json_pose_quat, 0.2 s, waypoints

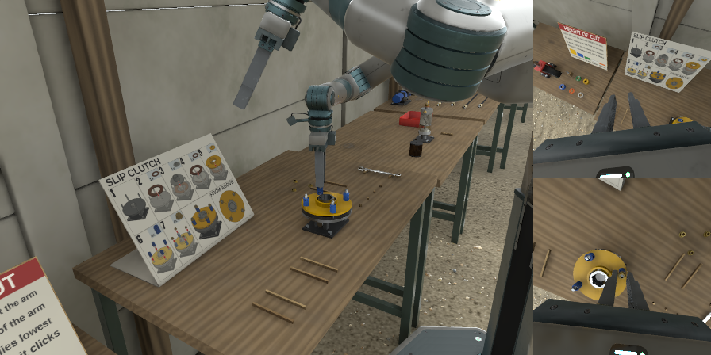R 515 -116 124, 0 0 -100, -18 -98 0, 21. L 674 265 466, 48 1 -88, 2 -100 0, 28. Base. Camera 544 1033 628, 11 -91 -39, -99 -10 -5
{"right": {"position": [0.515, -0.116, 0.124], "rotation": [0.000, -0.996, 0.090, 0.002], "gripper": 0.021}, "left": {"position": [0.674, 0.265, 0.466], "rotation": [0.004, -0.969, -0.010, -0.248], "gripper": 0.028}, "base": [0.000, 0.000, 0.000]}

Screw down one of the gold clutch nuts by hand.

{"right": {"position": [0.516, -0.117, 0.124], "rotation": [0.000, -0.992, -0.129, 0.002]}}
